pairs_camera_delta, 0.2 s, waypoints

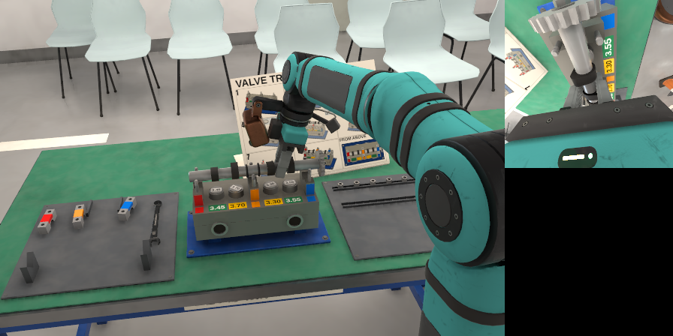R 61 1 1043, -21 84 49, 11 52 -85, 24. Camera 1500, -5 -85 -53

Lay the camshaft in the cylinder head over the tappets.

position x=+0 y=-3 z=-2 rotation rx=-0.2 ry=-0.9 rz=+1.5 grip=-24
